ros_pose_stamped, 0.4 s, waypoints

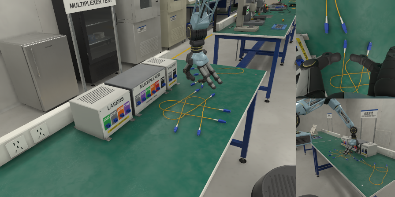R 663 -183 70, -2 -6 -100, -91 41 0, 22, tips 0 -24 158, 30 125 157, 0 21 160, -30 120 161. Camera 515 1005 585, 31 -83 -46, -95 -32 -7
pose: {position: {x: 0.6626, y: -0.1835, z: 0.0702}, orientation: {x: 0.545, y: -0.838, z: 0.019, w: 0.025}}
gripper: {position: 0.0223}
thumb: {thumb_x: 0.0000, thumb_y: -0.0242, thumb_z: 0.1581}
index: {index_x: 0.0303, index_y: 0.1247, index_z: 0.1570}
middle: {middle_x: 0.0000, middle_y: 0.0215, middle_z: 0.1599}
ring: {ring_x: -0.0303, ring_y: 0.1204, ring_z: 0.1608}

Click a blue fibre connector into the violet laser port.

pose: {position: {x: 0.6623, y: -0.1790, z: 0.0467}, orientation: {x: 0.519, y: -0.854, z: 0.008, w: 0.045}}
gripper: {position: 0.0225}
thumb: {thumb_x: 0.0000, thumb_y: -0.0247, thumb_z: 0.1576}
index: {index_x: 0.0303, index_y: 0.1250, index_z: 0.1572}
middle: {middle_x: 0.0000, middle_y: 0.0217, middle_z: 0.1600}
ring: {ring_x: -0.0303, ring_y: 0.1244, ring_z: 0.1572}
